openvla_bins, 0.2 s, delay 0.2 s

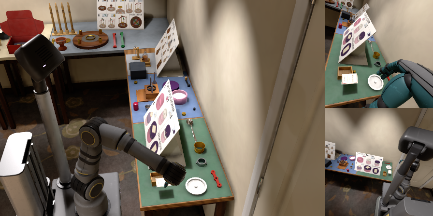R 37 278 1295, -28 64 72, 55 -51 66, 72, tips 13 -3 104, 20 81 106, 5 82 105. Base. Camera 1275, 0 -79 -62

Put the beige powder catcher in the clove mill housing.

133 124 165 131 100 119 227 128 128 128 128 128 128 128 128 128 128 128 128
